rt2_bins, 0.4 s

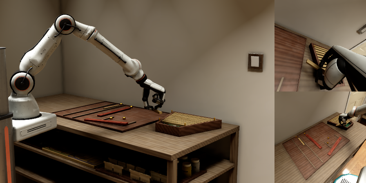R 564 -490 920, 3 -3 -100, 78 -62 4, 0, tips 24 51 155, 26 80 157, 9 64 89, -15 61 79, -31 59 72. Base. Camera -1377 -1425 1414, 87 47 -18, 47 -88 0

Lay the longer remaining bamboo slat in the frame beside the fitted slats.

0 121 108 128 128 126 146 255 128 128 128 128 128 128 128 128 128 128 128 128 128 128 128 128 128 128
